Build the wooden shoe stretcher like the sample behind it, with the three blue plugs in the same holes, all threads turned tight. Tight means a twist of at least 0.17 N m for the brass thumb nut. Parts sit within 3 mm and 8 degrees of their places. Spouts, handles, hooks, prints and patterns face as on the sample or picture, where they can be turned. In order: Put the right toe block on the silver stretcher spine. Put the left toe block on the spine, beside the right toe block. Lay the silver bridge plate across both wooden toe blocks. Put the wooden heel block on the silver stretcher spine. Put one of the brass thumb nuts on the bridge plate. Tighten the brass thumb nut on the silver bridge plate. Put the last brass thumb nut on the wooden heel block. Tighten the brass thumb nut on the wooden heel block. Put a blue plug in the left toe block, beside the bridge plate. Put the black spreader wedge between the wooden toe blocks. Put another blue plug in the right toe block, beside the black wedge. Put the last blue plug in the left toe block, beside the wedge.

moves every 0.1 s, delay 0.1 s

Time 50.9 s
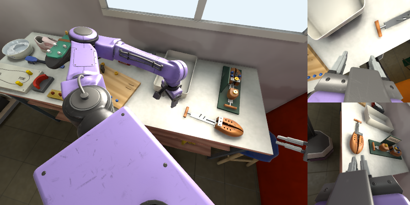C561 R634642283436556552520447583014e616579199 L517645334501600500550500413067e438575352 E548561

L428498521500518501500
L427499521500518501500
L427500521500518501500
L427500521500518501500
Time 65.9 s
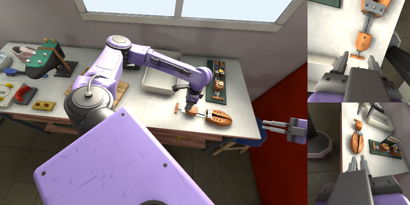C561 R626643300430556543510447584014e610583220 L543654335501600500482500402062e463584355 E548561

L431492529500483501500
L430493530500483501500
L430495530500483501500
L430496530499483501500
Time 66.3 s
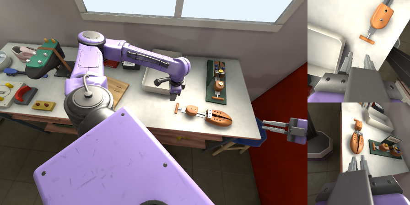C561 R626643300430556543510447584014e610583220 L522651344501600500500500400037e440579353 E548561

L430497529499483501500
L430497529500483500500
L430498529500483500500
L431498530500483500500
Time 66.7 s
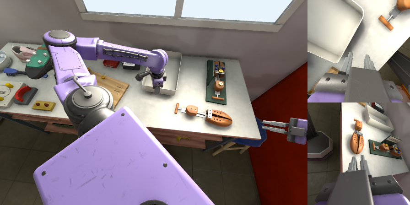C561 R626643300430556543510447584014e610583220 L500650354500600500519500402037e420573343 E548561

L431499530500483501500e463482461
L431500530500483501500
L431501530500483501500
L431501530500483501500
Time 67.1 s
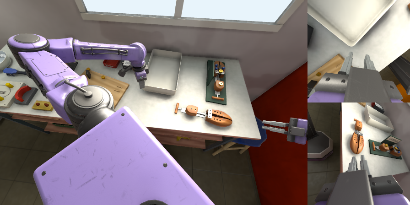C561 R626643300430556543510447584014e610583220 L479649363500600500537500407037e406567330 E548561

L430502530500483500500
L431503530500483500500
L430504530500483500500
L431505530500483501500
